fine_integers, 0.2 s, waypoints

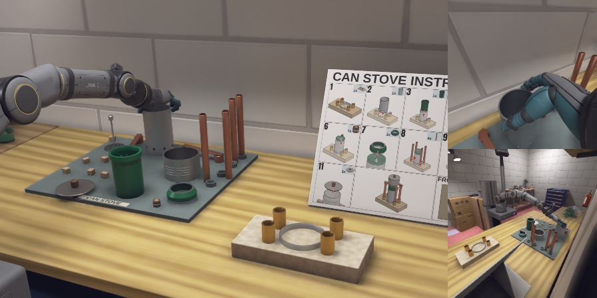R 802 28 133, 56 51 -65, 67 -74 0, 72, tips 13 -5 105, 17 80 106, 3 81 106. Base. Camera -417 -787 573, 83 43 -36, 44 -90 -5
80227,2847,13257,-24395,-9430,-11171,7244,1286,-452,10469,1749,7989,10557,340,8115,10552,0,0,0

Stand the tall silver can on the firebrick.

80278,2868,12685,-24399,-9433,-11158,6705,1241,-212,10448,1803,7850,10546,340,7941,10546,-7,-14,-1
